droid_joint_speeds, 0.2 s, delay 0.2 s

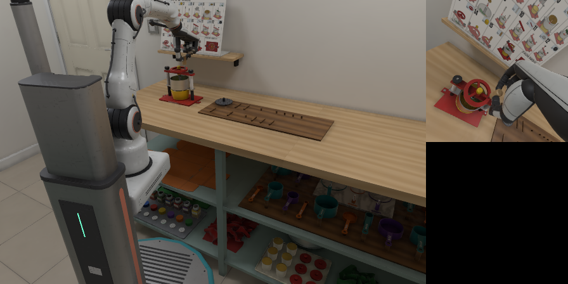R joints -4 19 81 -30 52 14, 760 24 1081, 1 0 -100, 96 -26 1, 7, tips 25 46 154, 26 84 157, 9 65 89, -14 61 79, -31 60 72. Torso joints 467. Base. Camera -795 -582 1495, 84 25 -48, 27 -96 -3

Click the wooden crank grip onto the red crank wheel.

[-0.03, -0.02, 0.06, -0.12, -0.06, 0.10, 1.00, 0.000, 0.000, 0.000, 0.000, 0.000, 0.000, 0.000, 0.000, 0.000, 0.000, 0.000, 0.000, 0.000, 0.000, 0.000, 0.000, 0.000, 0.000, 0.00]
